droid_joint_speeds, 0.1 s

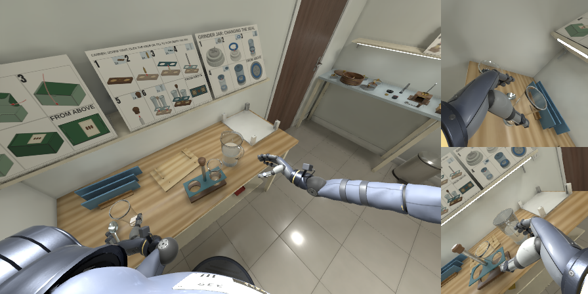R joints 77 45 -126 91 -101 -27 -106, 543 -88 225, -4 93 -37, 100 4 0, 89, tips 15 -5 124, 21 99 125, 4 98 125, -12 99 122, -27 95 107. L joints -38 13 -15 116 111 102 7, 208 409 155, 62 71 -34, 76 -66 0, 96, tips 15 10 124, 21 -103 125, 4 -104 125, -12 -105 121, -28 -103 103. Torso joints 919. Base. Head 11 48. Camera 127 15 779, 66 13 -74, 20 -98 0

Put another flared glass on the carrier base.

[0.00, -0.01, 0.00, -0.01, 0.00, 0.00, 0.01, 0.08, 0.000, 0.000, 0.000, 0.000, 0.000, 0.000, 0.000, 0.000, 0.000, 0.000, 0.000, 0.000, 0.000, 0.000, 0.000, 0.14, 0.05, 0.13, -0.15, 0.14, -0.11, -0.02, 0.00, 0.000, 0.000, 0.000, 0.000, 0.000, 0.000, 0.000, 0.000, 0.000, 0.000, 0.000, 0.000, 0.000, 0.000, 0.000, 0.000, 0.000, 0.000, 0.00, 0.00, 0.00]
